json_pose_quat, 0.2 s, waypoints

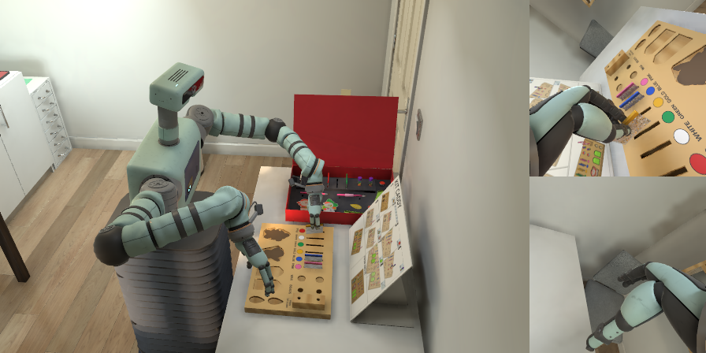R 400 -473 349, 0 0 -100, 64 -77 0, 81, tips 13 -10 103, 18 89 104, 3 90 105. L 512 1 108, 4 0 -100, -19 98 -1, 0, tips 13 -33 105, 18 -46 106, 3 -46 106. Base. Camera 562 -1288 1266, -13 80 -59, 99 14 -4
{"right": {"position": [0.400, -0.473, 0.349], "rotation": [0.002, -0.941, -0.339, 0.000], "gripper": 0.081, "thumb": [0.013, -0.010, 0.103], "index": [0.018, 0.089, 0.104], "middle": [0.003, 0.090, 0.105]}, "left": {"position": [0.512, 0.001, 0.108], "rotation": [0.019, -0.097, 0.995, -0.004], "gripper": 0.000, "thumb": [0.013, -0.033, 0.105], "index": [0.018, -0.046, 0.106], "middle": [0.003, -0.046, 0.106]}, "base": [0.000, 0.000, 0.000]}

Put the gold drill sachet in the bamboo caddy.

{"left": {"position": [0.512, -0.035, 0.098], "rotation": [0.050, -0.032, 0.998, -0.004], "thumb": [0.014, -0.042, 0.102], "index": [0.017, -0.040, 0.104], "middle": [0.003, -0.044, 0.104]}}
